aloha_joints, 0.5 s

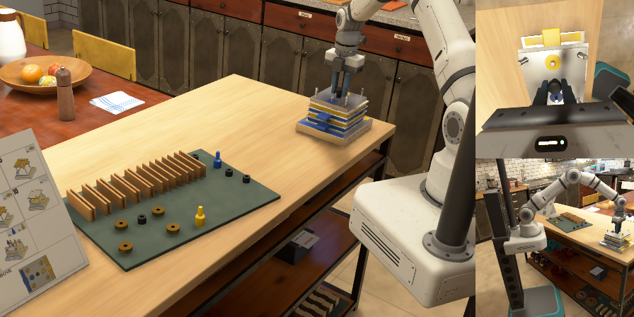R joints 9 50 76 0 52 51, 706 -103 132, 1 -1 -100, -86 -50 -1, 25. Torso joints 550. Base. Camera -692 854 775, 80 -36 -48, -38 -92 5
[0.158, 0.877, 1.334, -0.004, 0.916, 0.888, 0.23, 0.550, 0.000, 0.000, 0.000]

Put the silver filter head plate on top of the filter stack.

[0.158, 0.877, 1.338, -0.003, 0.914, 0.887, 0.38, 0.550, 0.000, 0.000, 0.000]
